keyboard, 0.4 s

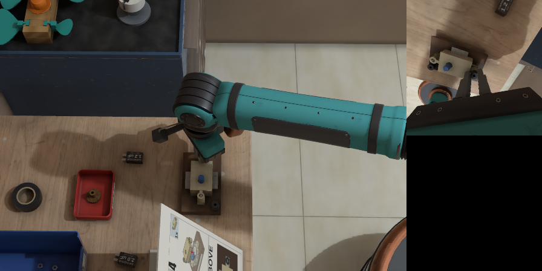R -26 1297 632, 0 100 1, -51 -1 86, 16. Camera 1363, -2 89 46, 100 2 0

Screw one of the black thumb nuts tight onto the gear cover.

> e1 x5
